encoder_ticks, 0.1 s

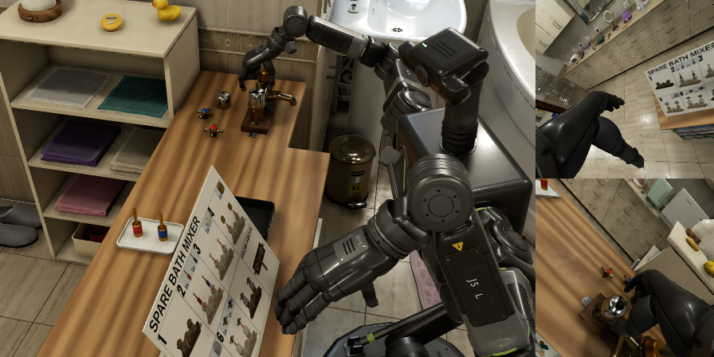R joints 122 110 -93 98 89 -73 -7, 344 -619 935, 0 0 -100, 99 -11 0, 39, tips 15 10 124, 15 84 125, 6 44 74, -10 40 66, -22 39 59. L joints 129 66 -60 93 89 -115 27, 406 393 1215, 0 0 -100, -100 0 0, 96, tips 15 12 123, 21 -106 124, 4 -106 125, -13 -107 122, -28 -104 102. Torso joints 195. Base. Camera 579 870 1838, -14 -76 -64, -99 16 2
3438,3300,986,3158,3055,1213,1967,39,15,10,124,15,84,125,6,44,74,-10,40,66,-22,39,59,3521,2794,1369,3108,3059,739,2352,96,15,12,123,21,-106,124,4,-106,125,-13,-107,122,-28,-104,102,195,0,0,2048

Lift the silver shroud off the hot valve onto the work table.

3427,3309,961,3163,3058,1249,1962,39,15,10,124,15,84,125,6,44,73,-10,41,66,-21,39,58,3521,2794,1369,3108,3059,739,2352,96,15,12,123,21,-106,124,4,-106,125,-13,-107,122,-28,-104,102,195,0,0,2048
